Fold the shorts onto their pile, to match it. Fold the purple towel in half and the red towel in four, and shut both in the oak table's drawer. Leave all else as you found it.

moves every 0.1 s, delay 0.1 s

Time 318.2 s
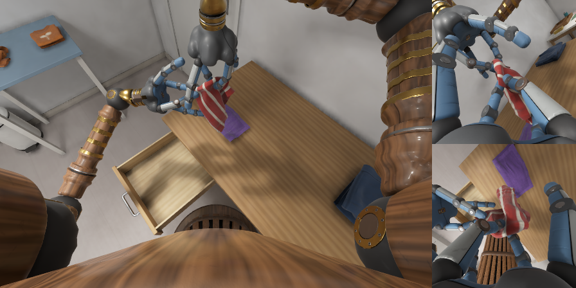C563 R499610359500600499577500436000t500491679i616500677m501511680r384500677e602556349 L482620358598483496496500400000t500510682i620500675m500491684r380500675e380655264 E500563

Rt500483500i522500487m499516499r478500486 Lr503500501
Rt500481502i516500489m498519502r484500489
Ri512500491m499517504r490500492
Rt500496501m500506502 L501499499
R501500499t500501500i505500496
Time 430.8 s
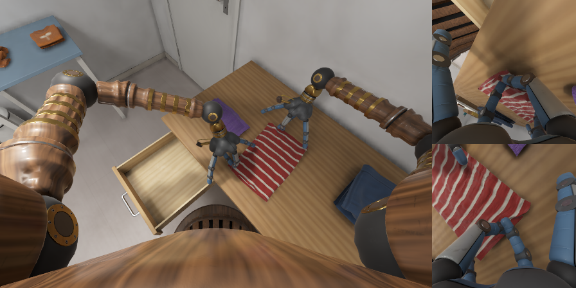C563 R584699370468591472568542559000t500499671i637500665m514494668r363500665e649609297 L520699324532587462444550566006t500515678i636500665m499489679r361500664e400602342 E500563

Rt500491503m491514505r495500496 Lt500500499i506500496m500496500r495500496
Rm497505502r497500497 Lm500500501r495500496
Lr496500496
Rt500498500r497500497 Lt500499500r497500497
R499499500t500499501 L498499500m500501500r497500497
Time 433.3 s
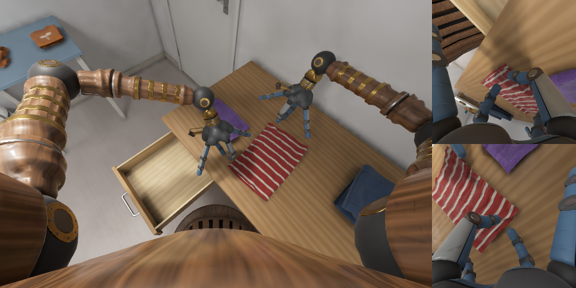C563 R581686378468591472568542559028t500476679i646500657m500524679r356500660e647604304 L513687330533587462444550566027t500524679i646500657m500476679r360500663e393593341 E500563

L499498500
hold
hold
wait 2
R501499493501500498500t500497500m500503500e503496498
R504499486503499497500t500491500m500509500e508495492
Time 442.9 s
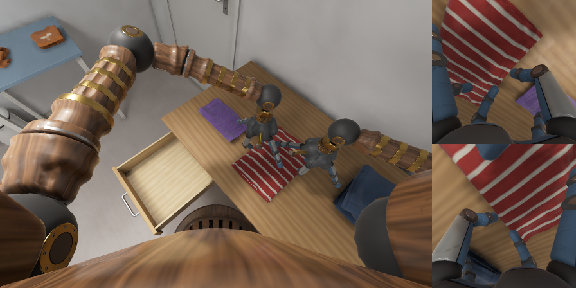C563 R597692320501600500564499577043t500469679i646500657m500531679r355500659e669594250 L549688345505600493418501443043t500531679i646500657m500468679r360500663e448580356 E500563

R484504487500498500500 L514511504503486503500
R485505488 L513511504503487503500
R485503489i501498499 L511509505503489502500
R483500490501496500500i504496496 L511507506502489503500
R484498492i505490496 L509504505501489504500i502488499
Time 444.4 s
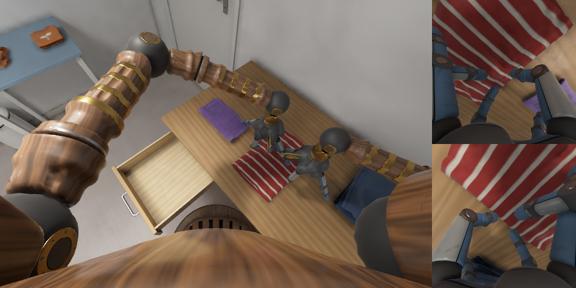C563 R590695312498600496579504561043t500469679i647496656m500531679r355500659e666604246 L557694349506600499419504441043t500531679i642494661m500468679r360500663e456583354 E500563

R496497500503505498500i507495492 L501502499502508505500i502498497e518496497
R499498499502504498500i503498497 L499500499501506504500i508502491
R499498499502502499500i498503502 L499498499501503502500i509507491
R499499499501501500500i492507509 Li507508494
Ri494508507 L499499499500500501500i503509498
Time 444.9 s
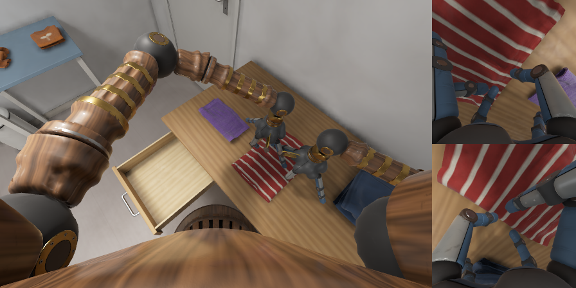C563 R588695312500600499585500553043t500469679i654490649m500531679r355500659e664608244 L557695349501600500411500454043t500531679i643490660m500468679r360500663e461582354 E500563

Ri498507502 Li503507498
Ri500504500 Li504504496
Ri500502500 Li502501498
Ri502501498 Li503500498
R499501499 L499500499
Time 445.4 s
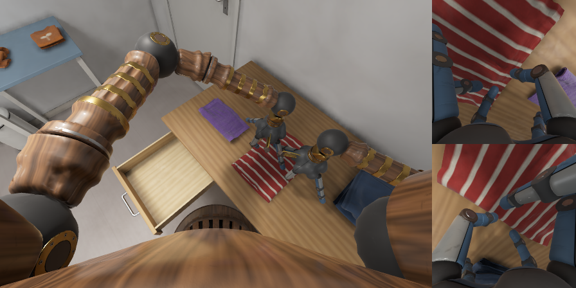C563 R589695313500600500585500552043t500469679i645500659m500531679r355500659e664608244 L557695349500600500411499454043t500531679i644500660m500468679r360500663e462582353 E500563

R499505499i502500498 L499505499i502500498
R499509499 L499509499
R499510499 L499510499
R500510498e500501502 L499510499
R500510498 L499510498
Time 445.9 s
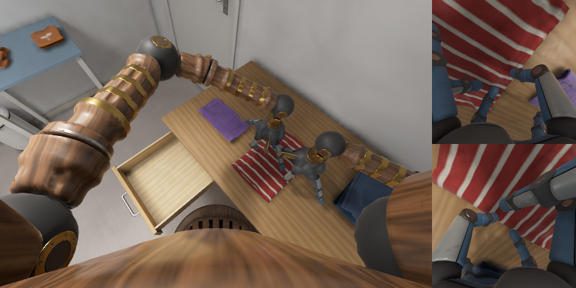C563 R588699313500600500585500552043t500469679i644500659m500531679r355500659e663609243 L557698349499600500411499453043t500531679i646500657m500468679r360500663e462585353 E500563

R499508499 L500508498501500499500
hold
R499500499
hold
hold
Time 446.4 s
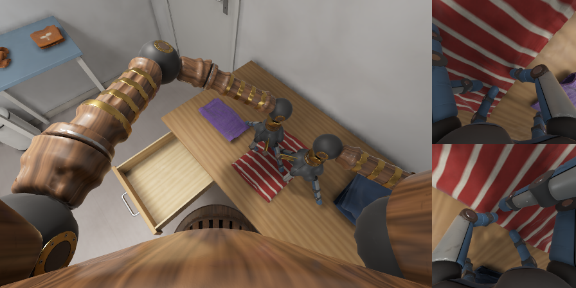C563 R589702312500600500585500552043t500469679i644500659m500531679r355500659e663610244 L557702349500600501411500454043t500531679i646500657m500468679r360500663e463587352 E500563

hold
hold
L499499500
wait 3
R499500499 L499500499
R499501499 L499501499
R499502499 L500501499
R499502499 L500501499
R500502499 L499501499
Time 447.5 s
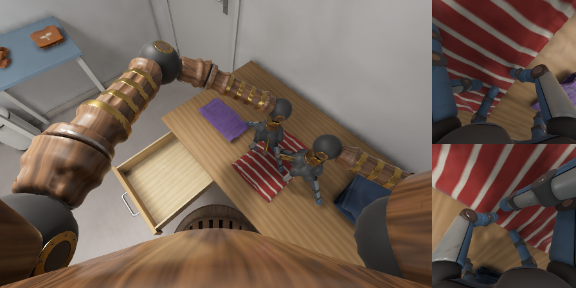C563 R589702312500600500585500552043t500469679i644500659m500531679r355500659e663610244 L557702349500600501411500453043t500531679i646500657m500468679r360500663e463587352 E500563

R500503499t500499500
L499501499
R499502499 L499502499
Rm500501501 Lt500502501
Rt500499501 L499501499
hold
Rm499502501
Rt500498501
hold
R500502499
Lt500503501
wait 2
Rt500503501i502500498m500497501 Lt500497501m500504500
Rt500504500m500496500 L499501499
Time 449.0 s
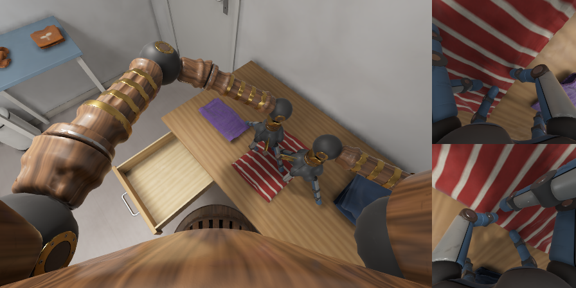C563 R589702313500600500585500552043t500469679i644500659m500531678r355500659e663610244 L557702349500600500411500453043t500531678i646500657m500469679r360500663e463587352 E500563

Rt500505500m500495500 Lt500496500m500505500
R500501499t500505500m500495500 Lt500495500m500505500
R500501500t500504500m500496500 Lt500495500m500505500
R499502500t500505500m500495500 Lt500496500m500505500
R499502499t500504500m500496500 Lt500496500m500505500
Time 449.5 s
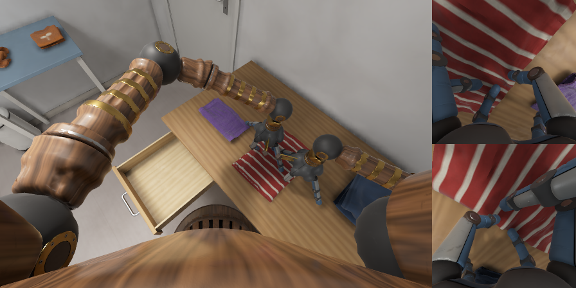C563 R589702313500600500585500552029t500476679i643500660m500525679r355500659e663610244 L557702349500600500412500453029t500524679i646500657m500475679r360500663e463587352 E500563

Rt500504500m500496500 Lt500496501m500505500
Rt500504500m500496500 Lt500496501m500505500
Rt500504501m500496501 L499502499t500496501m500506500
Rt500504501m500496501 Lt500495500m500506500
Rt500504500m500496500 Lt500495500m500506499
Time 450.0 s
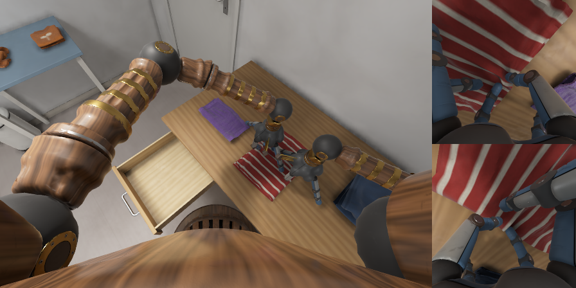C563 R589703313500600500585500552015t500483678i643500660m500518678r355500659e663610244 L557702349500600500412500453015t500517679i646500657m500482679r360500663e463587353 E500563

Rt500505500m500495500 L499501499t500495500m500506499
Rt500505500m500495500 Lt500495500m500506499
Rt500501500m500496500 L499502500t500501500m500506500
Rt500498500m500495500 Lm500506500
Rm500494500 Lm500508501
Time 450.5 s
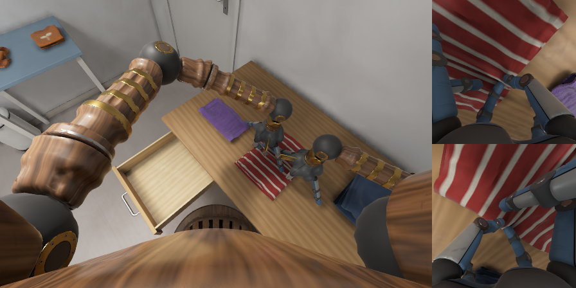C563 R589702313500600500585500552004t500489679i643500660m500512679r355500659e663610244 L558702349500600501411500453003t500511679i646500657m500488680r360500663e463587353 E500563

Rt500505498i502500498m500495497r499500499 L498502499t500494498i499500501m500507496r495500495
Rt500512495i499500501m500488492r503500502 Lt500487494i494500505m500514489r498500498
R499502499t500517491i495500504m499482487r507500505 L498502498t500482490i493500506m500521483r502500502
Ri492500506m499480486r508500507 Lt500484491i492500506r505500504
Ri491500507m499480487r506500504 L499500499i492500506r506500504
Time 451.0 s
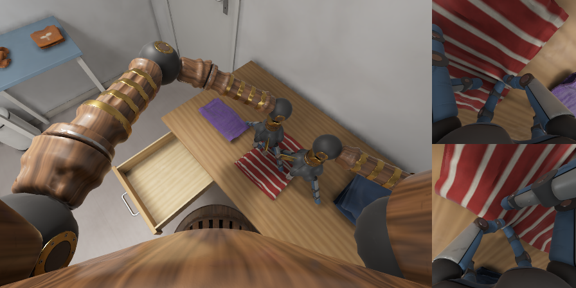C563 R589702313500600500585500552000t500490679i641500662m501510679r362500664e663610244 L558702349500600501412501453000t500510678i642500661m500490680r362500665e463587353 E500563

Ri492500506r504500503 L499501499i492500506r506500504
Ri492500505r504500503 Li492500505r505500504
Ri496500503r506500504 Li492500505r507500504
Ri496500502r502500501 Li492500505
Ri496500502 Li492500505
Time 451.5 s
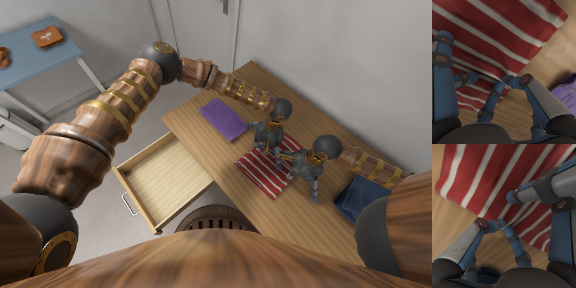C563 R589702313500600500585500552000t500490678i629500671m501510679r370500671e663610244 L558702349500600501412501453000t500509678i629500670m500490680r371500671e463587353 E500563

Ri498500501r501500501 Li491500505r505500503
Ri496500502r504500502 Lr505500503
R499501499i495500502r504500502 L499500499i495500502
R499498499r501500500 L499498499i496500501
R499495499i496500502r503500501 L498495499i497500501r501500500
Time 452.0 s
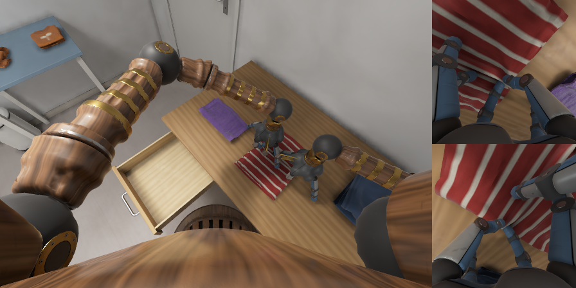C563 R589702313500600500585500552000t500490678i623500674m501510679r375500673e663610244 L558702349500600501411500453000t500509678i618500676m500490680r379500675e463587353 E500563

R500491499i495500502r505500502 L498491499499500500500
R499488499i495500502r506500503 L499488499r501500500
R499486499r506500503 L499486499r502500501
R499485499r505500502 L499486499r503500501
R499485499 L499486499e502492501
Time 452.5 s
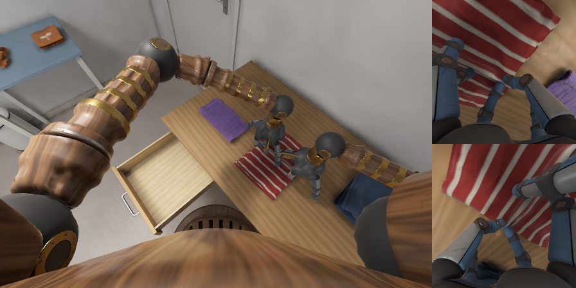C563 R589698312500600500585500552000t500490678i616500677m501510679r381500676e664608243 L557697349500600500411500453000t500509678i616500677m500490680r381500676e461585353 E500563

R499485499 L499485499r502500501e501489502
R499485499 L499485499
R499485499 L499485500
R500485499 L499485500r501500500
R499486499e503491503 L499485499
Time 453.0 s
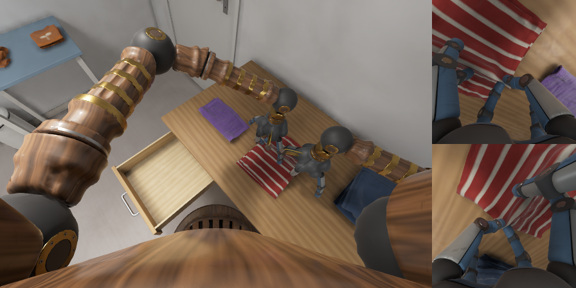C563 R589689312500600500585500552000t500490678i616500677m501510679r385500677e665605244 L557689349500600500411500453000t500509678i616500677m500490680r384500677e460580354 E500563

R499485499 L499485499
R499485500 L499485499
R499487499 L499487499
R499489499 L499488499
R499491499 L499491499
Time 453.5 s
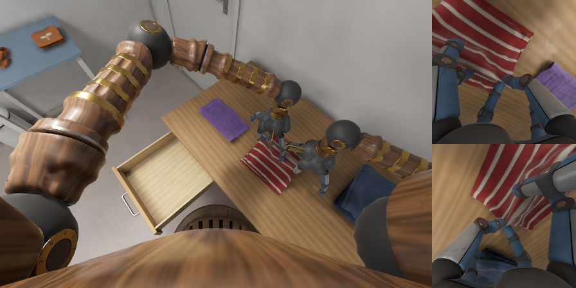C563 R589682312500600500585500552000t500490678i616500677m501510679r385500677e667601245 L557682349500600500411500453000t500509678i616500677m500490680r385500677e459576355 E500563

R499494499 L499493499
hold
hold
hold
hold
R499498499 L499498499
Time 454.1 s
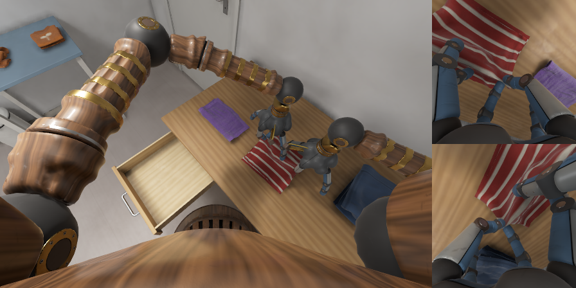C563 R589679312500600500585500552000t500490678i616500677m501510679r385500677e667600245 L557679349500600500411500453000t500509678i616500677m500490680r385500677e458575355 E500563

R499493499e501492499 L499493499e504492500
R499486499e501485500 L499486499e504485500
R499479499e501480500 L499479499e503481500
R499474499e501477500 L499474498e501479500
R499473499e501475500 L499472499e501477500
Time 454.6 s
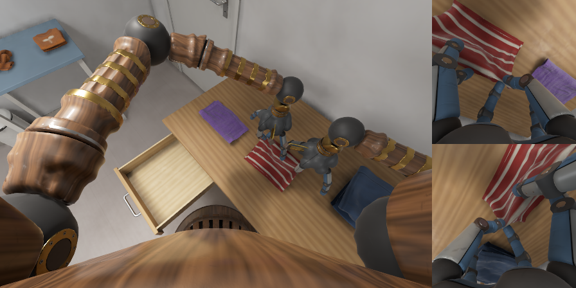C563 R589679312500600500585500552000t500490678i616500677m501510679r385500677e667601245 L557679349500600500411500453000t500509678i616500677m500490680r385500677e458575355 E500563

R499476499e500477500 L499476499e502479500
R499476499e500478500 L499477499e502479500
R499477499e500478500 L499478499e502479499
R499478499e500478500 L499477499e502480500
R499479499e500478500 L499478499e503480499
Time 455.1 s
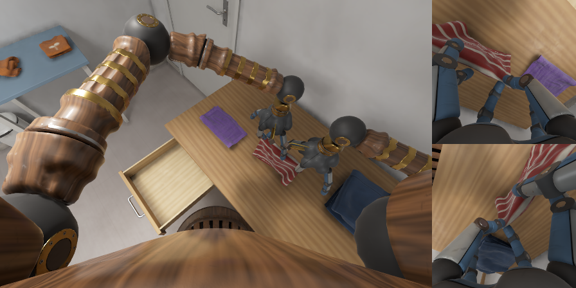C563 R589678312500600500585500552000t500490678i616500677m501510679r385500677e667601245 L557678349500600500411500453000t500509678i616500677m500490680r385500677e458574355 E500563

R499483499e500480499 L499483499e503482499
R499490499e500488499 L499490499e503490500
Re500497500
hold
hold
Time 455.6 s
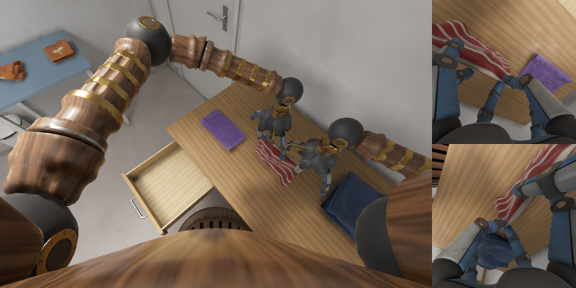C563 R589680312500600500585500552000t500490678i616500677m501510679r385500677e667600245 L557680349500600500411500453000t500509678i616500677m500490680r385500677e459574355 E500563

hold
hold
hold
hold
hold
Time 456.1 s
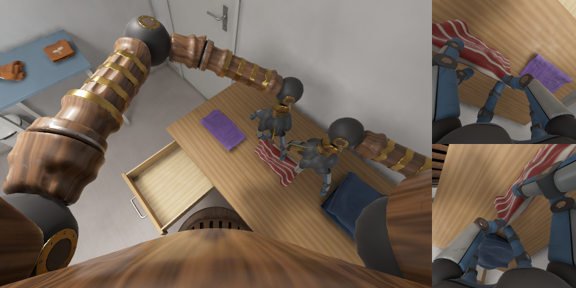C563 R589680312500600500585500552000t500490678i616500677m501510679r385500677e667600245 L557679349500600500411500453000t500509678i616500677m500490680r385500677e459574355 E500563

hold
hold
hold
hold
hold
hold
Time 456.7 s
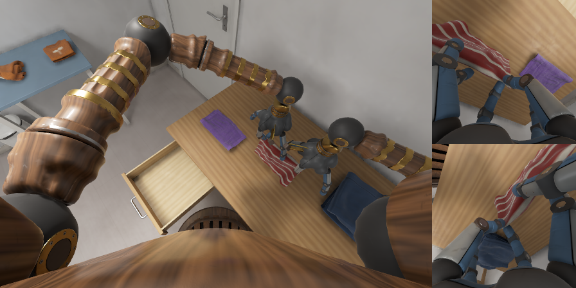C563 R589680312500600500585500552000t500490678i616500677m501510679r385500677e667600245 L557679349500600500411500453000t500509678i616500677m500490680r385500677e459574355 E500563

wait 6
R494499499 L494499499
R489498499 L489499499
R484498499 L484498499
R480498499501500500500 L480498499
R476498499 L477498499e484497502
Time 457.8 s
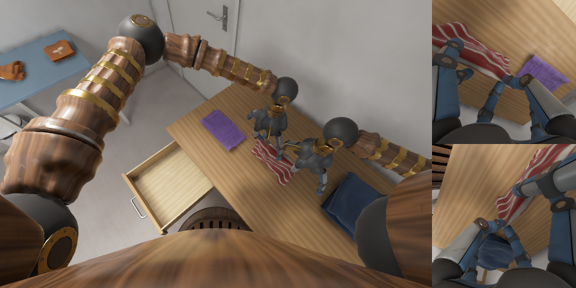C563 R584679312500600500585500552000t500490678i616500677m501510679r385500677e666603248 L552679349500600500411500453000t500509678i616500677m500490680r385500677e455574356 E500563

R475498499 L475498499e482495502
R474498501 L474498500e479495502
R474499503499499500500e491514531 L474498501500501500500
R474499503e490512530 L475498502
R474499502500500500500e488513527 L475499502
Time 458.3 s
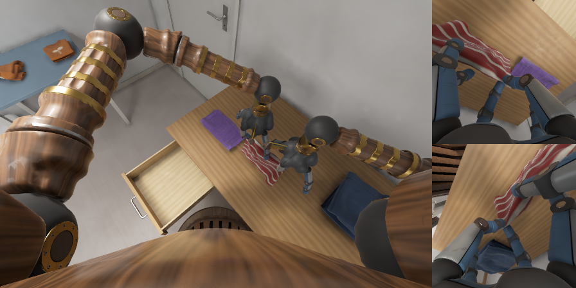C563 R570679313500600500585500553000t500490678i616500677m501510679r385500677e662610261 L539678349500600500411500454000t500509678i616500677m500490680r385500677e443571357 E500563

R474498502 L474500502
R474498501501500500500 L474499503
R474499502 L474499504
R474499503e484512528 L474499504
R474499504e486502535 L474499504
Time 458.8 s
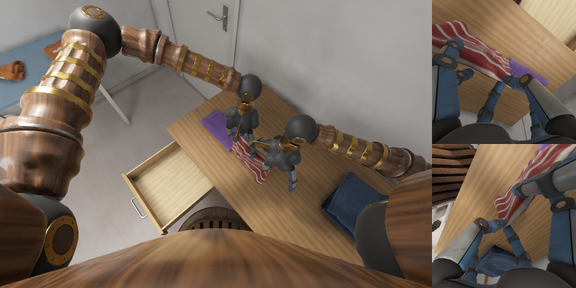C563 R557678315500600500585500553000t500490678i616500677m501510679r385500677e654619276 L525679352500600500411500454000t500509678i616500677m500490680r385500677e430570356 E500563

R475499505e487494539 L475499505e480494497
R475499506e484498534 L475499506
R475499506e481506527 L475499507
R475499507 L475499507
R476499509 L476499508
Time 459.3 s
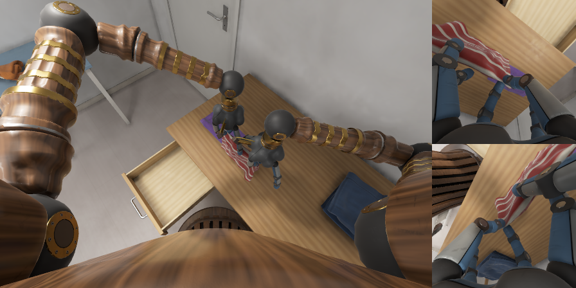C563 R544678318500600500585500553000t500490678i616500677m501510679r385500677e645620294 L512678355500600500411500454000t500509678i616500677m500490680r385500677e417567354 E500563

R477500510 L477500510
R479500511 L478500512
R479500512 L479500513e486496496
R478501513e480504520 L479500513
R478502513e480501519 L479501513
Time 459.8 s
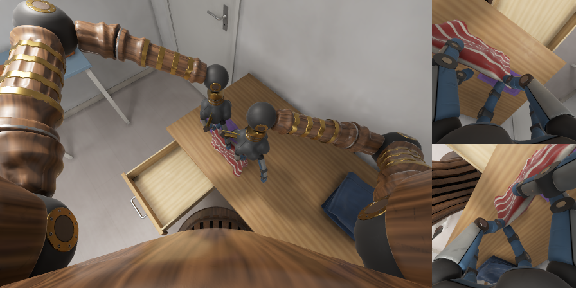C563 R532678325500600500585500553000t500490678i616500677m501510679r385500677e633625305 L500678362500600500411500454000t500509678i616500677m500490680r385500677e407564351 E500563

R478501514 L478502513
R479502513 L478503513
R479502513 L479502514
R479504513 L479503513
R479504513 L479504512
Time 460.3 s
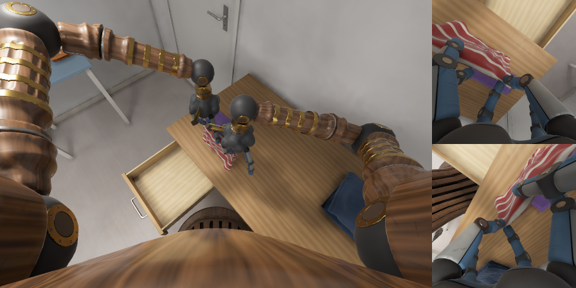C563 R520680333500600500585500553000t500490678i616500677m501510679r385500677e622627315 L489680370500600500411500454000t500509678i616500677m500490680r385500677e398564348 E500563

R479505512e481500514 L479505512
R479506511e481500514 L479506512
R478508510e480502512 L478508511
R478510509e480504509 L478510509
R481510505e483504507 L481510504501499500500
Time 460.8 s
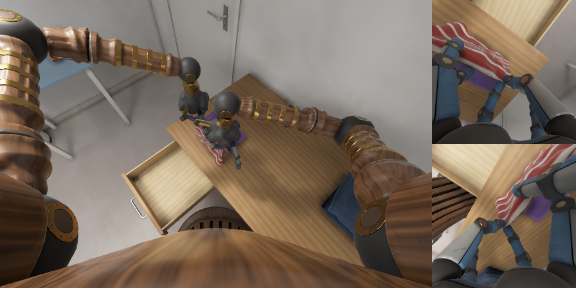C563 R508684340500600500585500553000t500490678i616500677m501510679r385500677e611628322 L477684376500600500411500454000t500509678i616500677m500490680r385500677e391566344 E500563

R484510499501500500500e485504505 L484510499
R485508491502500499500 L485508492502500499500
R484507486502500499500 L483506485e483502490
R481507482502500499500 L481507481502500498500e481502488
R480508480502500498500 L480507481502500498500e479503486
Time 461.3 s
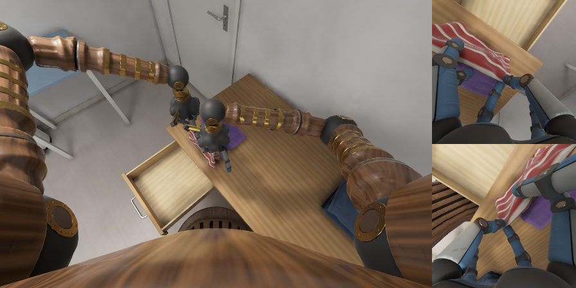C563 R499689337502600502585497553000t500490678i616500677m501510679r385500677e601631325 L468689373502600502411502454000t500509678i615500677m500490680r385500677e383568340 E500563

R481509481502500498500 L481509481502500498500e480504486
R483510483503500498500 L483510483502500498500
R484512484503500498500 L484512484501500497500
R485512485502500498500 L485512485501500497500
R486514486502500498500 L485514485502500497500
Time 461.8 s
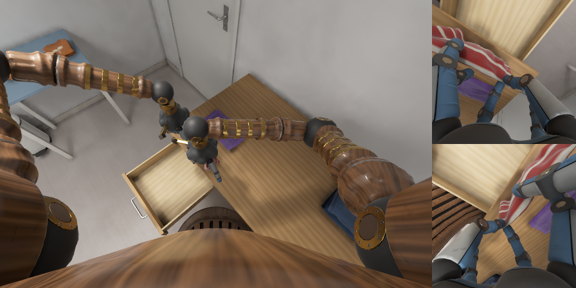C563 R489695328506600506585491552000t500490678i616500677m501510679r385500677e589636326 L458695365507600505412508454000t500509678i615500677m500490680r385500677e371570331 E500563

R486515486502500498500e479504502 L485515486503500498500
R486516486503499497500 L486515486503500498500
R487516487503499497500 L487516486502500497500
R487516487503500498500 L487516487502500497500e486510484
R487516487503500498500 L487516487503500497500
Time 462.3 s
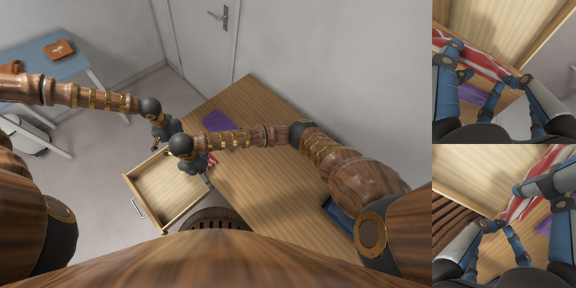C563 R481704321512599511584484552000t500490678i616500677m501510679r385500677e577639326 L450704358512599510412515455000t500509678i615500677m500490680r385500677e361576321 E500563

R487517486502500498500e479513490 L487516487503500497500
R487517487502500498500e479513489 L487517487503500498500
R489516488503500498500 L488516489502500498500
R491514491503500498500 L491514490502500498500
R493511492 L493511493502500498500
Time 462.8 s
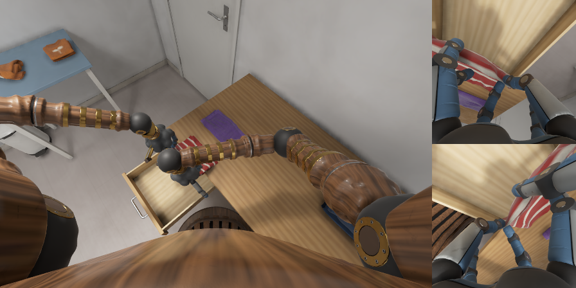C563 R474714315517597515583478551000t500490678i616500677m501510679r385500677e566645322 L443714352517598514413522456000t500509678i615500677m500490680r385500677e354583311 E500563

R495508494501500499500 L496508494
L498504496
hold
hold
hold
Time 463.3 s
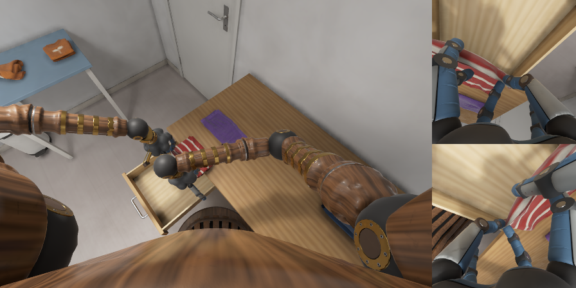C563 R473717314518597516583476551000t500491678i616500677m501510679r385500677e562646321 L441717350518597516413523456000t500509678i615500677m500490680r385500677e352586307 E500563

hold
hold
R501500499
R502500499 L502499499
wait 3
R493509492501500498500 L493509492502500498500
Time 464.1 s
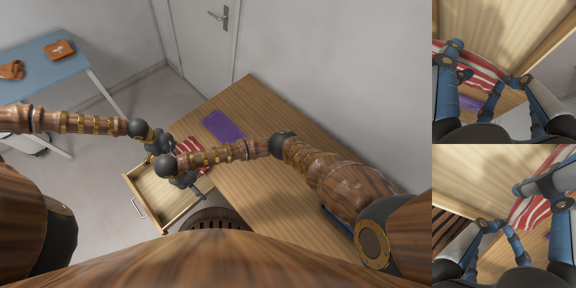C563 R473717314518597516583476551000t500491678i616500677m501510679r385500677e562646321 L441717350518597516413523456000t500509678i615500677m500490680r385500677e352587307 E500563

R485520485502500497500e472505493 L484519485503499497500
R479528479503500496500e466506490 L478527480503499496500
R477532478504500497500e463507486 L477531478503500496500
R477535478504500497500e463508482 L477535478504500496500
R477536479503500498500e463508480 L477536479503500497500
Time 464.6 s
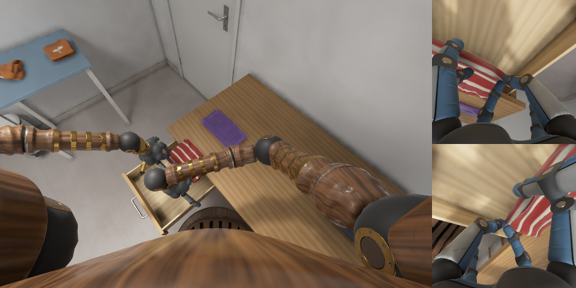C563 R465728306524595520581469549000t500491678i616500677m501510679r385500677e548649316 L433728343523595520415530457000t500509678i615500677m500490680r385500677e346594293 E500563

R479535479502499498500e465506480 L478535479502500498500
R480533481502499499500e468505481 L480532481502500498500e497526460
R483526484502500500500e473503483 L484526484e497530453
R487519487502500500500e479501486 L487518487502499499500e500524460
R491512491e485500491 L491511491e501514474
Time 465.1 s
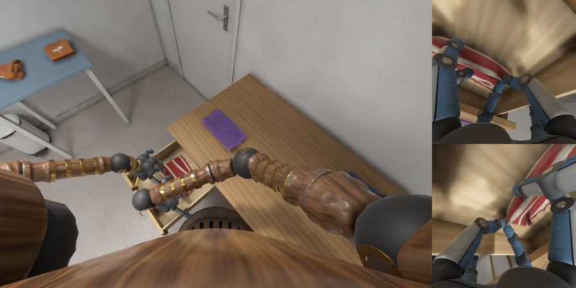C563 R453746296529593524579463548000t500491678i616500677m501510679r385500677e530652305 L422746333528593524417536458000t500509678i615500677m500490680r385500677e343608271 E500563

R494507494 L495507493e501508485
R497503497 L497503497e500503494
Le500500499
hold
hold
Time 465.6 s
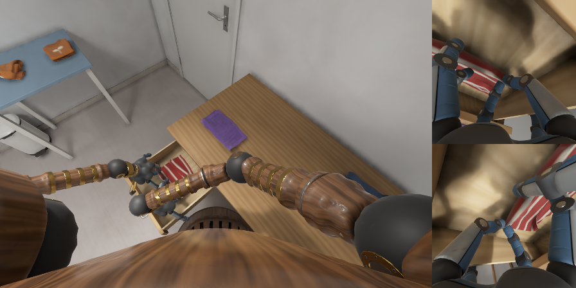C563 R450751294529592525579462548000t500491678i616500677m501510679r385500677e525652303 L418751331528593525417537458000t500509678i615500677m500490680r385500677e343613263 E500563

hold
hold
R503496501500500501500 L503496501
R506493503499500501500 L506493503499500501500
R509490506499500501500 L509490505
R510488508498500502500 L511488507498501502500
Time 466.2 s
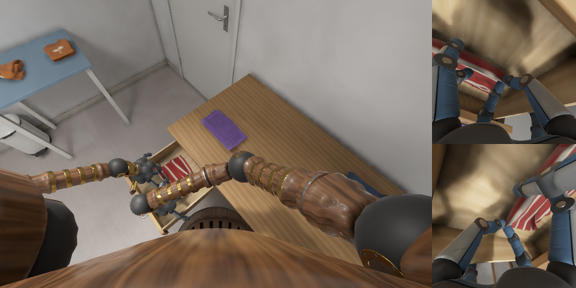C563 R451749295528593524580464548000t500491678i616500677m501510679r385500677e528653304 L420749332528593525417536458000t500509678i615500677m500490680r385500677e344613264 E500563

R512486509498500502500 L512485509498501502500
R513485510498500502500 L514484510498500502500
R514485510498500502500e521498512 L513484510497500503500
R514485510498500502500e520497513 L514484511498500503500
R514485511498500502500e520497511 L514485511498500503500
